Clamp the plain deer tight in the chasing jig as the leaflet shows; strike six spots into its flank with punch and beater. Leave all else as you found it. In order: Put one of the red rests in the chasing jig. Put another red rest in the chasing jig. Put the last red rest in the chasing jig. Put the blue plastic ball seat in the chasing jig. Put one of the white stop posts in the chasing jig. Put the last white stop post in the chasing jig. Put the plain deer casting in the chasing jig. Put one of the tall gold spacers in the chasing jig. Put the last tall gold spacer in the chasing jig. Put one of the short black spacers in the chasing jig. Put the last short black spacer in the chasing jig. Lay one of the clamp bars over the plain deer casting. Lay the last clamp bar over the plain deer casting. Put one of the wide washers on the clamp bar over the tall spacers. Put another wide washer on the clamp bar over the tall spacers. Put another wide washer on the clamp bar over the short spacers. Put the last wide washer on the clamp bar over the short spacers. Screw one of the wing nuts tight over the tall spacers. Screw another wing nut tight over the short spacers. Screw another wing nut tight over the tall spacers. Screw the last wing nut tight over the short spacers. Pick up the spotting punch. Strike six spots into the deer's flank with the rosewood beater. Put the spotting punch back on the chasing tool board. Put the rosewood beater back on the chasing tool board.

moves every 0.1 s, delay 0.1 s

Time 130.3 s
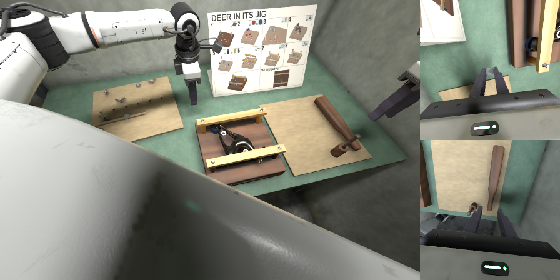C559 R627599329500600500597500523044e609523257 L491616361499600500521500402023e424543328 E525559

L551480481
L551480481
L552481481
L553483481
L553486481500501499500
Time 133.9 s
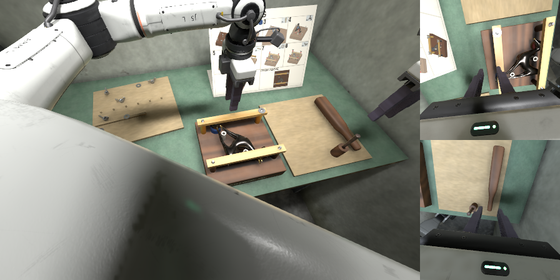C559 R627599329500600500597500523044e609523257 L511605346500600500524500403038e438540331 E525559

L441508506499499500500
L441510506500498501500
L441512505500498501500
L441513505
L441513506499498501500
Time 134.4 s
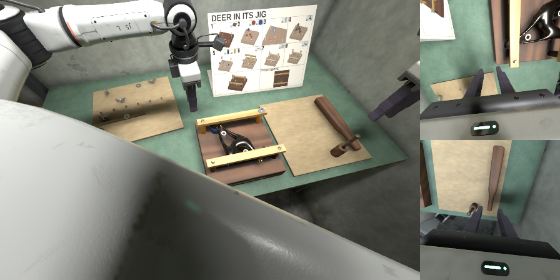C559 R627599329500600500597500523044e609523257 L479610349500600500526500404038e408541322 E525559

L441512506
L441512505500498500500
L441512505500498500500
L442513506
L442513506500498501500
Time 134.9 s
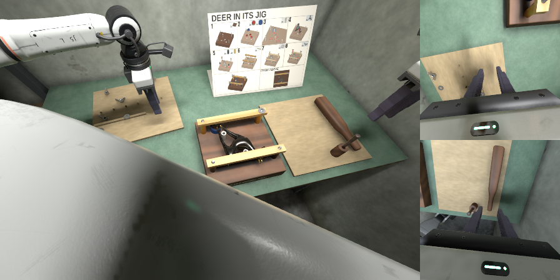C559 R627599329500600500597500523044e609523257 L447617352500600500529500404038e388540306 E525559

L441513505
L444512505500498500500
L450512505
L464515504
L481518502
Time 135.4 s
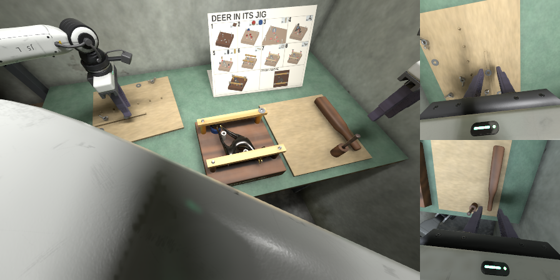C559 R627599329500600500597500523044e609523257 L419625355501600500532500405038e378537295 E525559

L493515500500499501500
L499507500
L500502500
hold
hold
L500508500
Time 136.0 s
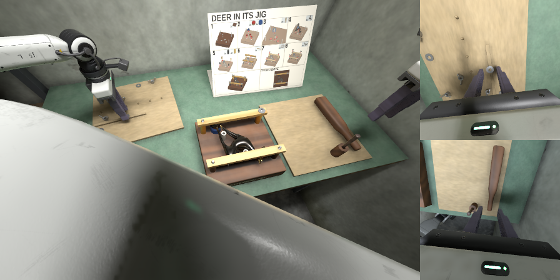C559 R627599329500600500597500523044e609523257 L417629355500600500533500406038e379537295 E525559

L500515500
L500511500
hold
L501500500
L501500500500500500462
hold
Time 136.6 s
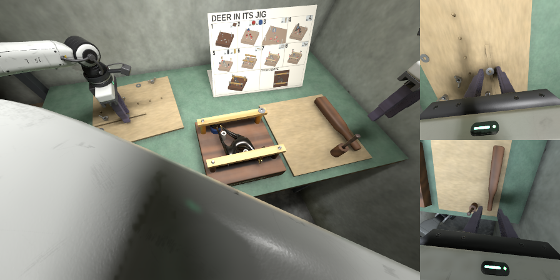C559 R627599329500600500597500523044e609523257 L417633355500600500533500406038e379538296 E525559

L500500500
hold
hold
hold
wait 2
L503490499
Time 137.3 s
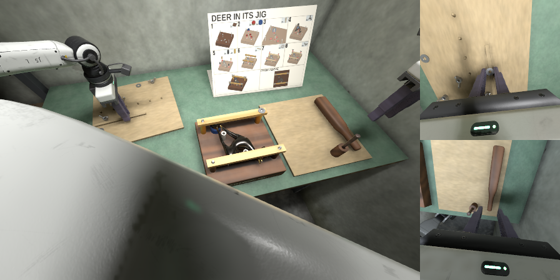C559 R627599329500600500597500523044e609523257 L417633355500600500533500406023e379538296 E525559

L509480497500501500500
L524477492
L540479487500502500500
L550481484
L554481483500502500500e513500520
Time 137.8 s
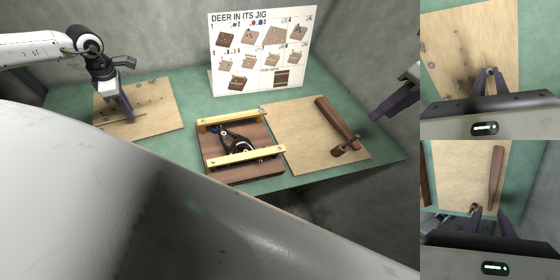C559 R627599329500600500597500523044e609523257 L430623351500600500531500405023e381538298 E525559

L555480482499502500500e518500523
L554479482499502499500
L554481482499503499500
L554480483
L555480483500502500500
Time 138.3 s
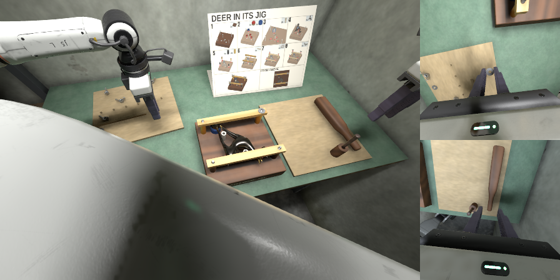C559 R627599329500600500597500523044e609523257 L460612341500600500527500404023e394540312 E525559

L554481482500502500500e539498529
L552484483500502500500
L548489484500502499500
L535499489499502499500
L520507494
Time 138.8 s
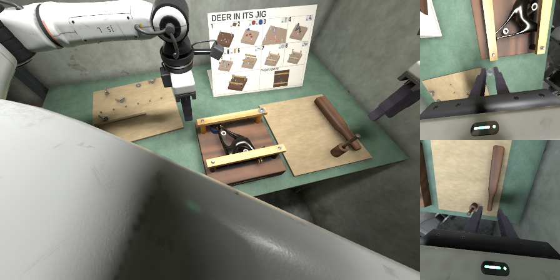C559 R627599329500600500597500523044e609523257 L488604332500600500523500403023e414539325 E525559

L508507497
hold
hold
L500500501
L501501501
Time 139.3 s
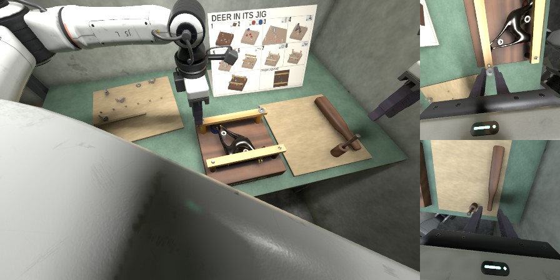C559 R627599329500600500597500523044e609523257 L491606331500600500523500403023e416540326 E525559

L506501502
L511502503
L510503502
L505504501
L501506500
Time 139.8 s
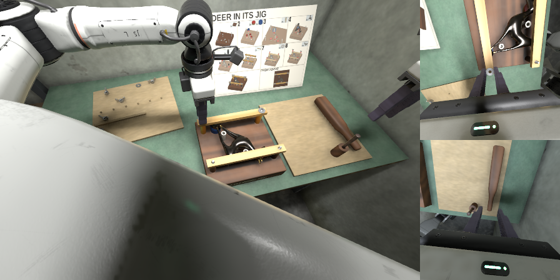C559 R627599329500600500597500523044e609523257 L495607332500600500523500403023e420541327 E525559

L500507500
L500507500
L500505500
L500503500
hold
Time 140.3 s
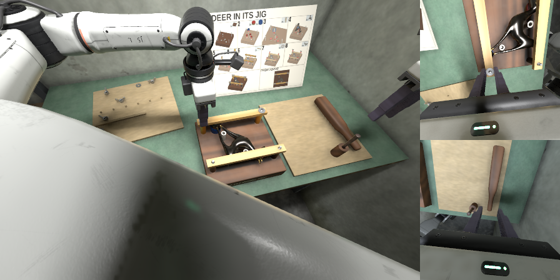C559 R627599329500600500597500523044e609523257 L495609332500600500523500403023e420542327 E525559

hold
L500500500
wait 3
L500500500500500500510
L500500500500500500508
hold
hold
L499497500
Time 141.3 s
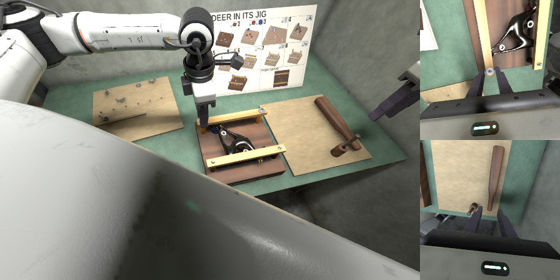C559 R627599329500600500597500523044e609523257 L495609332500600500523500403031e420542327 E525559

L497488500
L489482501500497500507
L472487502500489500500
L456496504500481500500
L446505504500477500500
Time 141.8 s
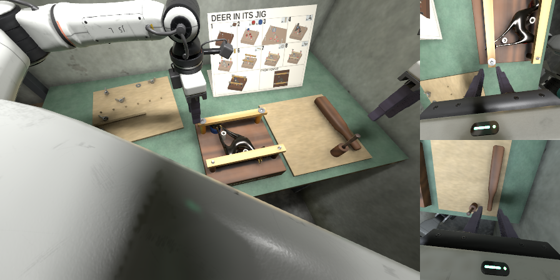C559 R627599329500600500597500523044e609523257 L483604333500600500538500407038e409540323 E525559

L442511504500475500500
L441514504500474501500
L442515505500475501500
L442515504500475500500
L441515504500475500500
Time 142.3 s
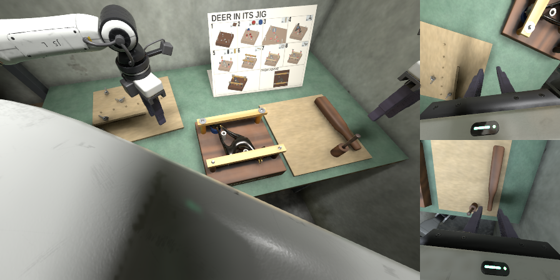C559 R627599329500600500597500523044e609523257 L452611335501600500576500435038e384538302 E525559

L441515504500475501500
L442515505500475501500
L442515505500476500500
L441515505500476500500
L441515504500475501500e488493473
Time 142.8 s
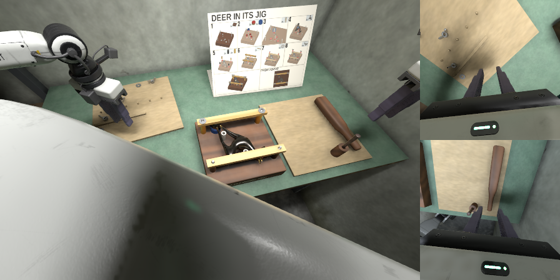C559 R627599329500600500597500523044e609523257 L419619338501600500597500477038e372531282 E525559

L444515504500476501500
L450514504500478500500
L460515503500482500500
L477518502500491501500
L492517501500497501500
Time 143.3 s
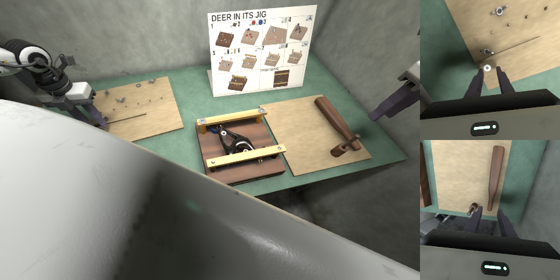C559 R627599329500600500597500523044e609523257 L396628339500600500599500512038e370530276 E525559

L499509501
L500502500
hold
hold
L500507499
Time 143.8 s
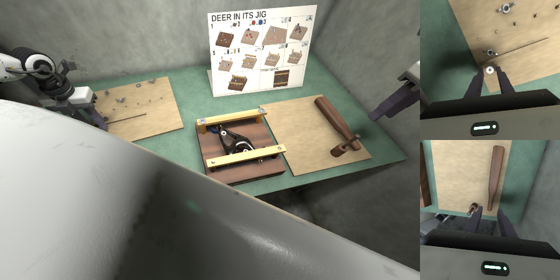C559 R627599329500600500597500523044e609523257 L395631339500600500599500513038e370530277 E525559

L500513499
L500510499
hold
hold
L500500500500500500462
hold
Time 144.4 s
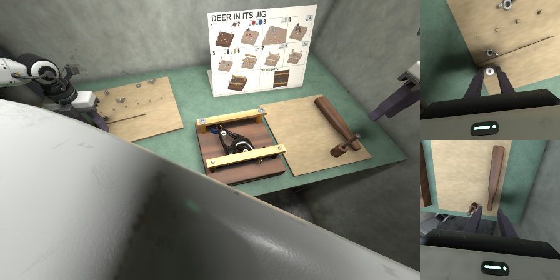C559 R627599329500600500597500523044e609523257 L395634339500600500599500513038e371530278 E525559

hold
hold
hold
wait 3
L503489500
L510478498500502500500
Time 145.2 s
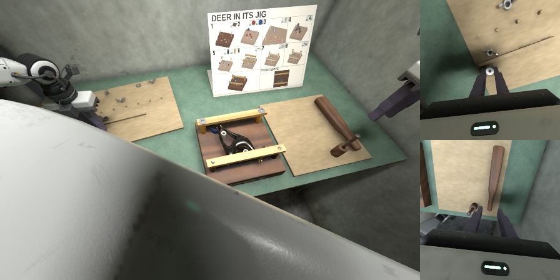C559 R627599329500600500597500523044e609523257 L395634339500600500599500513023e370530277 E525559

L528478494500508500500
L546484490500514500500
L558487488500516500500
L561488488500517500500
L562489487499517500500
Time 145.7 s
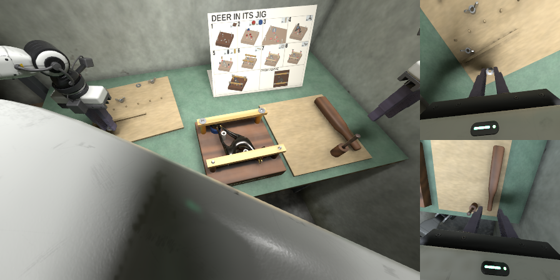C559 R627599329500600500597500523044e609523257 L417624334499600501600501492023e372531282 E525559

L562489487499517499500
L563489487500517499500
L562488487500517499500
L562488488500518500500e533512545
L562489487499518500500e539510546
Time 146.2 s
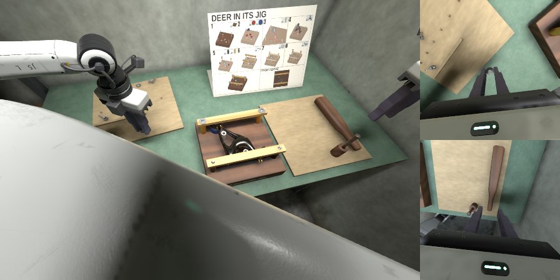C559 R627599329500600500597500523044e609523257 L451617327500600500592501460023e384539303 E525559

L562488487499517500500e547509545
L562489487499517499500e552507541
L562489487500517499500
L562489487500517499500
L563489487500517499500
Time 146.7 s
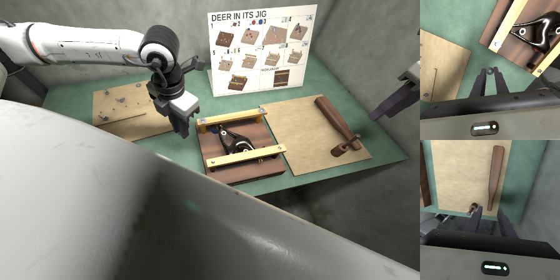C559 R627599329500600500597500523044e609523257 L485611321499600500574500432023e414542325 E525559

L563490487500517499500
L563492487500518499500
L563494487500518499500
L563494486500517499500
L563494487500517499500
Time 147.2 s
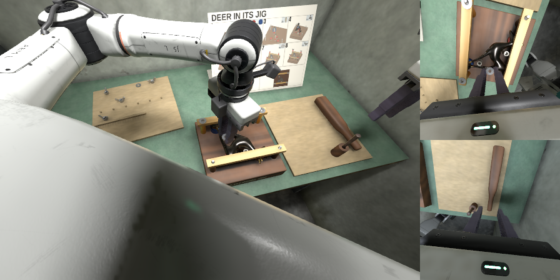C559 R627599329500600500597500523044e609523257 L519606314499600500548500412023e450542331 E525559

L562495488500517499500
L557497488501515499500
L542503491501511498500
L525507496500507498500
L511506499
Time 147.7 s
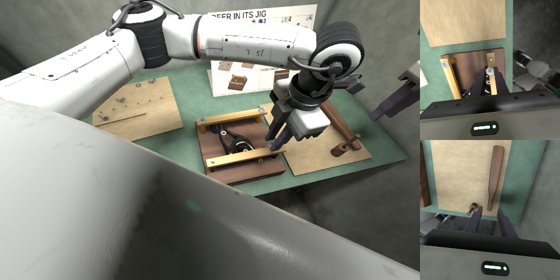C559 R627599329500600500597500523044e609523257 L547605308499600500523500403023e475541325 E525559

hold
hold
hold
L505501502
L510502503
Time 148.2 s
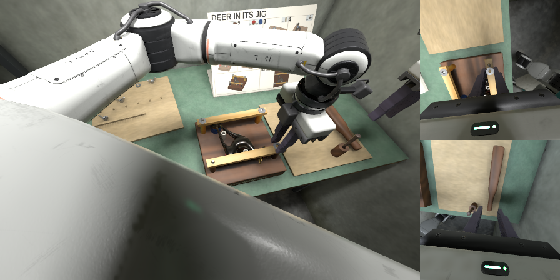C559 R627599329500600500597500523044e609523257 L549606308500600500522500402023e476542324 E525559

L509503502
L504504501
L501506500
L500507500
L500507500
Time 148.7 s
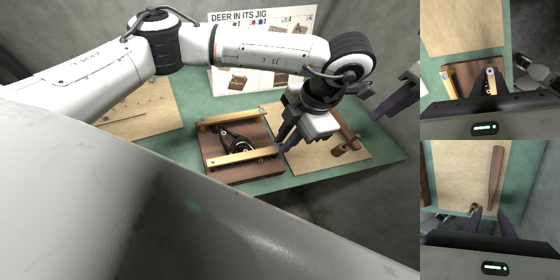C559 R627599329500600500597500523044e609523257 L552609308500600500522500402023e479543323 E525559

L500508500
hold
hold
L500502500500501500500
hold
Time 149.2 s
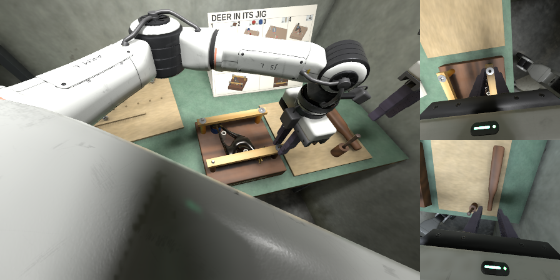C559 R627599329500600500597500523044e609523257 L552611308500600500522500402023e479544323 E525559

hold
L500500500
hold
hold
hold
L500500500500500500510
L500500500500500500508
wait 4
